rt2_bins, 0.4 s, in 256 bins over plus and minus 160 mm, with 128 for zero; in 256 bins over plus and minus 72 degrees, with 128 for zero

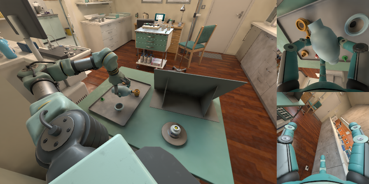R 295 -500 235, 90 43 -7, 42 -83 37, 142, tips 0 -82 147, 71 41 147, -71 41 147. L 328 532 102, 24 5 -97, -74 -64 -22, 70, tips 0 49 146, 33 -20 146, -36 -21 146. Base. Head 50 42. Camera 76 64 547, 48 57 -67, 77 -64 0

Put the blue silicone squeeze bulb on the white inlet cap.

0 128 128 128 128 128 128 0 128 128 128 128 128 128 128 128 128 134 97 137 98 138 186 156 128 128 128 129 129 129 127 128 128 128 128 128 128 128
